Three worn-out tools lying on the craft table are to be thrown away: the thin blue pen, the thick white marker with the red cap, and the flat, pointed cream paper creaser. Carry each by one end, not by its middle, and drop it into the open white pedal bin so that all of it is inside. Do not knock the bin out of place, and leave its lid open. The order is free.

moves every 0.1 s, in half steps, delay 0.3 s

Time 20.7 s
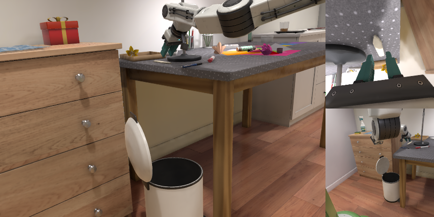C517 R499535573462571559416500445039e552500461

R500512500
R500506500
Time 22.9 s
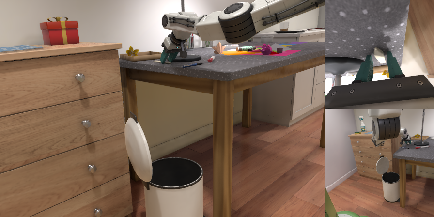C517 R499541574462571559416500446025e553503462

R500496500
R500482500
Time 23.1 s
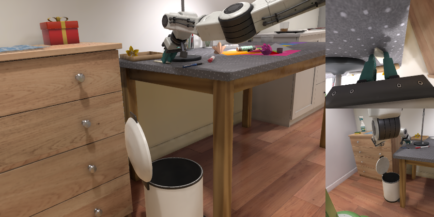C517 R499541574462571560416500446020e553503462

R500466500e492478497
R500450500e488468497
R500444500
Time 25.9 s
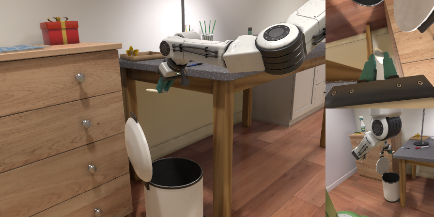C517 R495567512461576552420500439020e570523415

R523608471
R521610473498504500500
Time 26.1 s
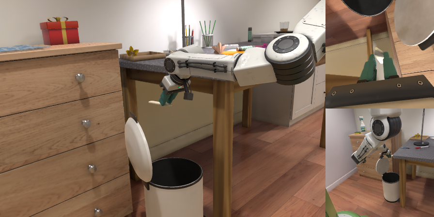C517 R497578507461576551420500439020e575527414

R522610477500504500500
R520610480500504500500e529536525
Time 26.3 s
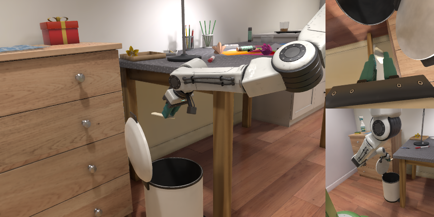C517 R499590504462577551420500440020e579532414

R520612484500504500500e526534533
R517608486500504500500
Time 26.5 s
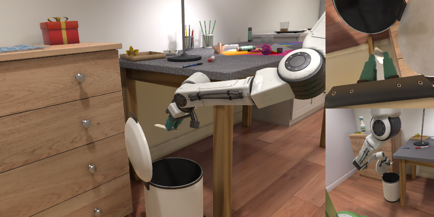C517 R502601501463577551419500442020e583537417

R515600490500504502500
R513586492500504502500
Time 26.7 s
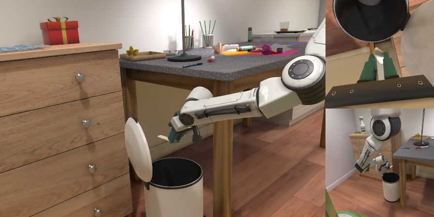C517 R504613499464577552418500443020e585540420

R511570495500504502520
R508550497
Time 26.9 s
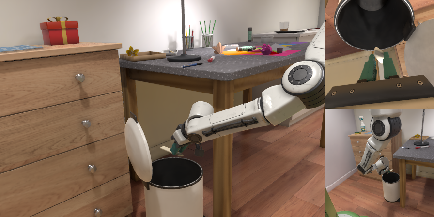C517 R506625498465577553417501444020e588544426

R506534499498502500500
R502516500
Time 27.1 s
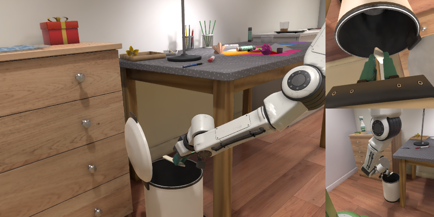C517 R507633497465577554416500445020e589547432

hold
hold
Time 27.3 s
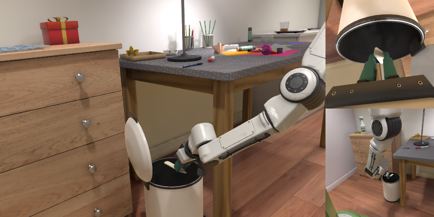C517 R508638497465577554416500446020e590547435

hold
hold
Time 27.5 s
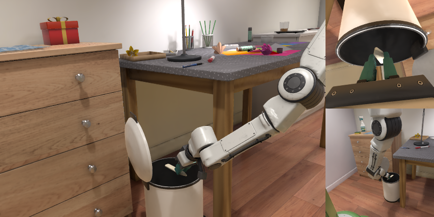C517 R508639497466577554416500446029e590547436

hold
hold
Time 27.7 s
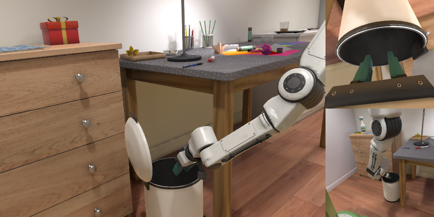C517 R508639497466577554416500446040e590547436

R494484503502506502500
R491464507504512502500
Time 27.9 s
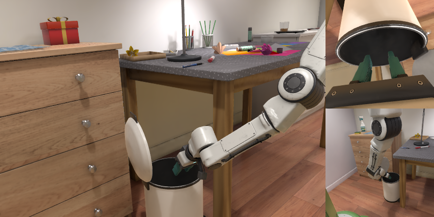C517 R508639497466577554416500446040e590547436

R485438512504520502500
R483418514504526504500e476476462
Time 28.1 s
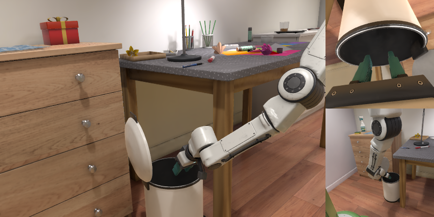C517 R508638497466577555415500448040e589547436

R485400514506530503500e471470457
R489390513508534501500e471466457
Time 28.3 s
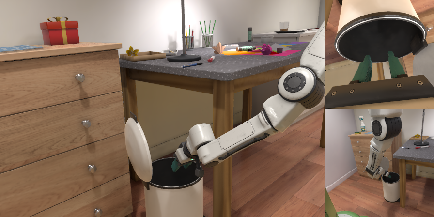C517 R506633499469576558412500453040e588546433

R495384511508536501500e470464461
R501384510506536501500e468462465
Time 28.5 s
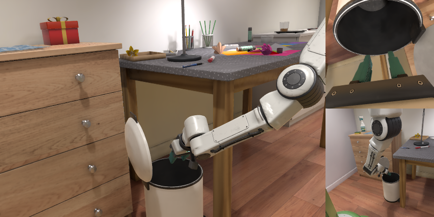C517 R505622500474574562407499463040e585543429

R505384509506536501500e467458472
R507384509506536499500e463456476
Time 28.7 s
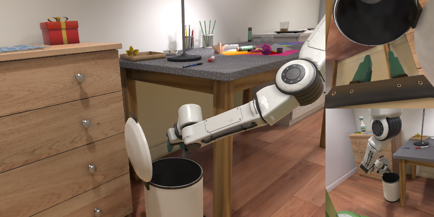C517 R504610501482572567403499475040e582539424

R511384509504536500500
R513384511502538500500
